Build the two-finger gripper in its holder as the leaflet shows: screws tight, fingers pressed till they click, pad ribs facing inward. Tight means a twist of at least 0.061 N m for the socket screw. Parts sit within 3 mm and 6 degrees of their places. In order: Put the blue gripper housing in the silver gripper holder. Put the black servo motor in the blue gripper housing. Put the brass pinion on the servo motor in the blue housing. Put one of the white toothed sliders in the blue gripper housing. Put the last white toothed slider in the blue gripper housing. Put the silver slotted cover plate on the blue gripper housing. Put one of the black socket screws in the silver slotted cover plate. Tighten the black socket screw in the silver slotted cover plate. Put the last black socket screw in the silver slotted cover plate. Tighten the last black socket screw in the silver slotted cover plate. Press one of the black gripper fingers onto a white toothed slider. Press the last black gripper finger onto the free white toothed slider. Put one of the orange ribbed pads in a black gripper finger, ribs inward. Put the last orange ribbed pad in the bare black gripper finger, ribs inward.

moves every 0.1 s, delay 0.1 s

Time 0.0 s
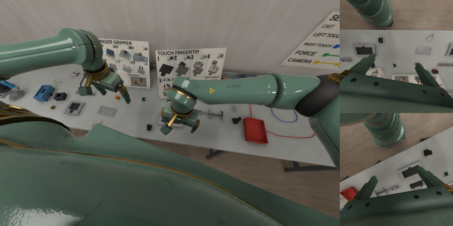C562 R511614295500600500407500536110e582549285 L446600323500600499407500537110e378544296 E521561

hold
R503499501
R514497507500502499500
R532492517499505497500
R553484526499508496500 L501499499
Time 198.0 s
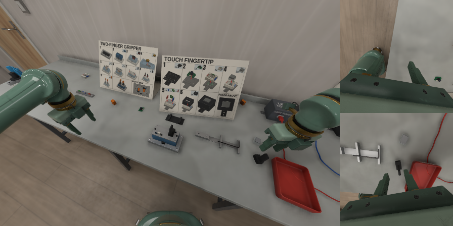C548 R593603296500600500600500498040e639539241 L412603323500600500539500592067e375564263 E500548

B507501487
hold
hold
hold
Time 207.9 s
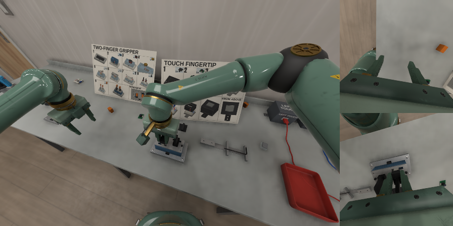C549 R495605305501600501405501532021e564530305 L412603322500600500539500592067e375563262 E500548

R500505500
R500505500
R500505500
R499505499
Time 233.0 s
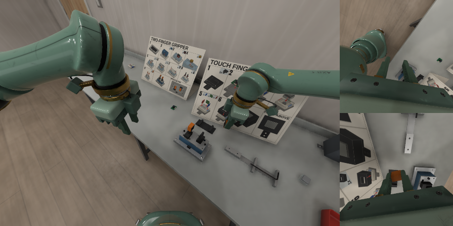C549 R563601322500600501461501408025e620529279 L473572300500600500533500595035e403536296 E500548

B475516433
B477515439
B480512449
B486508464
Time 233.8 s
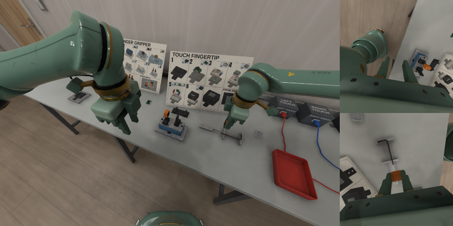C549 R563601322500600501461501408025e620529279 L473572300500600500533500595035e403536296 E500548

hold
R493497499
R484494498
R468489496
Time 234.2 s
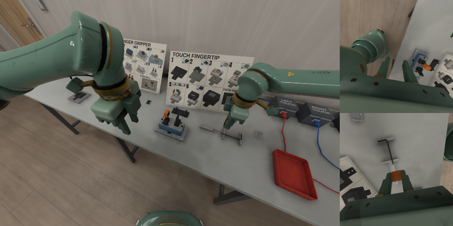C549 R561601322500600501461501408025e618529281 L473572300500600500533500595035e403536296 E500548

R455484495
R448481494
R444480495499500501500
R445480499
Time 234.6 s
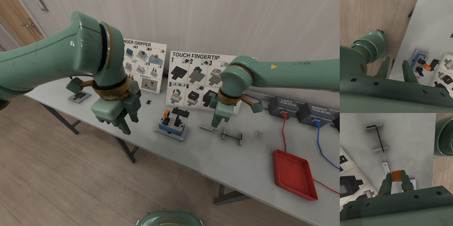C549 R545595320501600501461501408025e609526288 L473572300500600500533500595035e403536296 E500548

R446480503e456488522
R447480512
R451483521
R463495523
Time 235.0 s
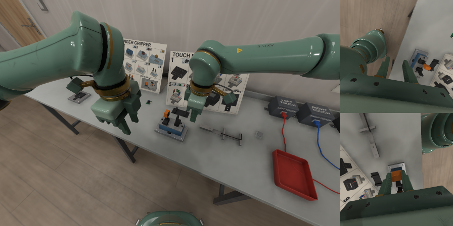C549 R522587322500600500461500408025e590522298 L473573300500600500533500595035e403536296 E500548

R474507520
R487513512
R496512505
R500507501
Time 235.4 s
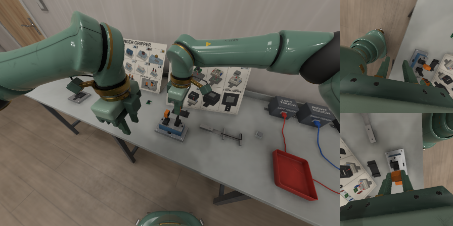C549 R510589330500600500461500408025e577524303 L473573300500600500533500595035e403536296 E500548

R501502500
hold
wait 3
R501500499
hold
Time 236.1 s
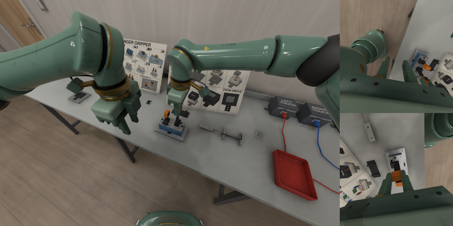C549 R510590330500600500461500408025e577524303 L473573300500600500533500595035e403536296 E500548

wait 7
R500501499
R500503498500501499500
R500504497
R499504497500501499500
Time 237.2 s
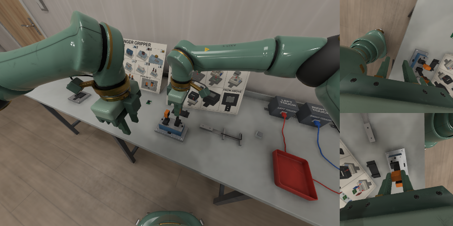C549 R510591330500600500460500408025e577525303 L473573300500600500533500595035e403536296 E500548

R499505499
R500505500
R500505500
R500505499
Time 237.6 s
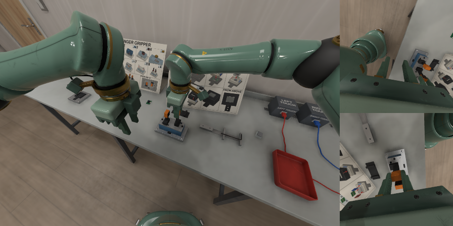C549 R510593329501600500460501409025e577526303 L473573300500600500533500595035e403536296 E500548

R500505499
R501505499
R501505500
R500506500
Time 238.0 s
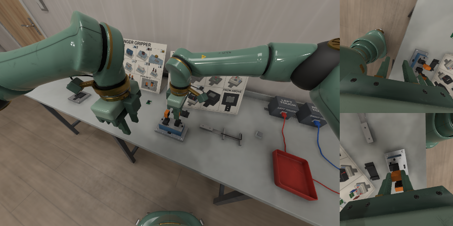C549 R510595329501600500460501408025e577527304 L473573300500600500533500595035e403536296 E500548

R500506500
R500505500
R500505500
R500505500
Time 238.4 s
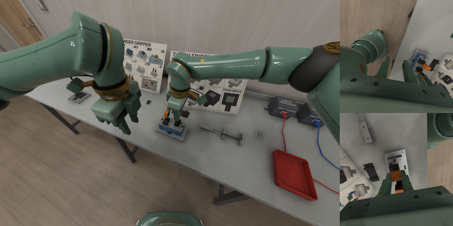C549 R510598330501600500460501409025e577529304 L473573300500600500533500595035e403536296 E500548

R500505500
hold
hold
R500500500
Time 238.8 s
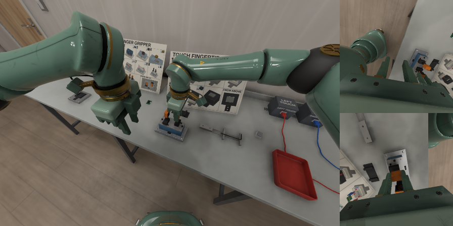C549 R510599330501600501460501409025e577530304 L473573300500600500533500595035e403536297 E500548

hold
R500500499
hold
hold
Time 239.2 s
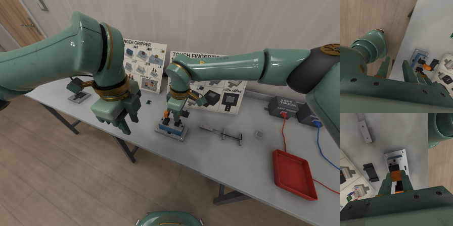C549 R510599330501600500460501408025e577529304 L473573300500600500533500595035e403536296 E500548

hold
R500500500500500500515
R500500499500500500510
hold
hold
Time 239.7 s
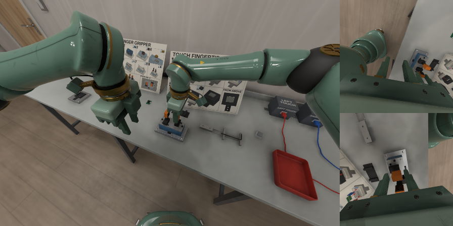C549 R510599330501600500460501408037e577530304 L473573300500600500533500595035e403536296 E500548

R500495500
R500487500
R506475498
R517462493
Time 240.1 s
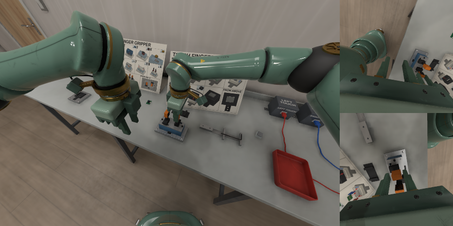C549 R510597330501600500460501408035e577528304 L473573300500600500533500595035e403536296 E500548

R531460488500500500535
R545468483
R549478481
R544486483
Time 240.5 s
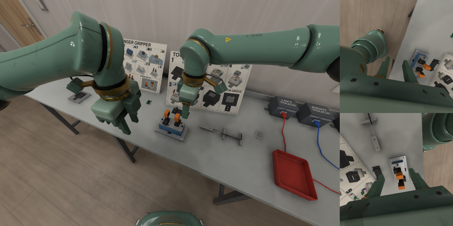C549 R522583325501600501460501408070e589520298 L473573300500600500533500595035e403536296 E500548

R533491487
R522495491
R512497495
R505498498
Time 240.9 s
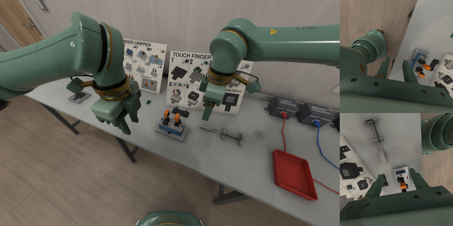C549 R536578320501600501460501408070e603517291 L473573300500600500533500595035e403536296 E500548

R502499499
hold
R500500499
hold
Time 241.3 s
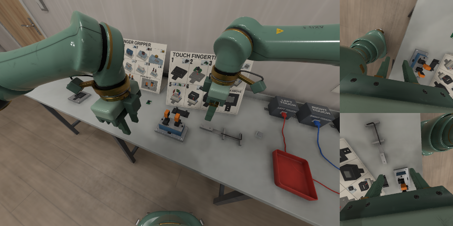C549 R538578319501600500460501409070e604517290 L473573300500600500533500595035e403536296 E500548

hold
hold
hold
hold
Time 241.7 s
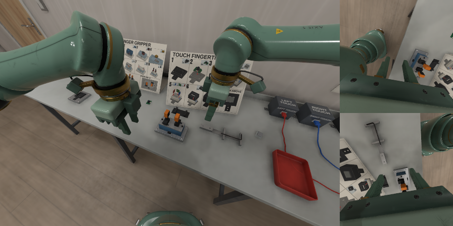C549 R538578319501600500460501409070e604517290 L473573300500600500533500595035e403536296 E500548

hold
hold
hold
hold
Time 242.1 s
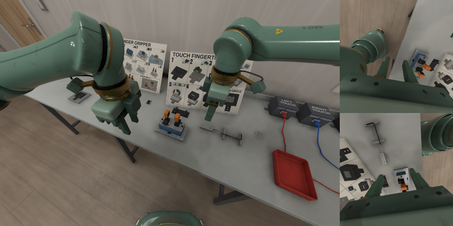C549 R538578319501600500460501409070e604517290 L473573300500600500533500595035e403536296 E500548

done
